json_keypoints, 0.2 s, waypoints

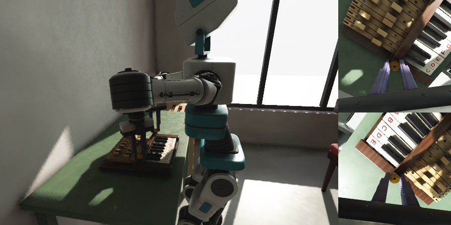R 315 -36 81, 0 0 -100, 82 57 0, 27. L 308 237 81, 0 0 -100, -74 -67 0, 27. Base. Camera 47 871 525, 19 -92 -34, -98 -20 -1
{"right": {"points": [315.1, -35.8, 201.2, 295.4, -48.9, 81.3, 333.9, -22.3, 81.2]}, "left": {"points": [308.1, 237.7, 200.7, 290.8, 221.6, 80.7, 325.6, 253.0, 80.6]}, "base": [0.0, 0.0, 0.000]}

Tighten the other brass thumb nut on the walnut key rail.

{"right": {"points": [315.7, -35.9, 202.0, 289.0, -47.3, 82.1, 341.8, -24.1, 81.9]}, "left": {"points": [308.0, 237.8, 201.5, 283.8, 222.7, 81.5, 332.4, 252.1, 81.5]}, "base": [-0.1, 0.1, 0.000]}
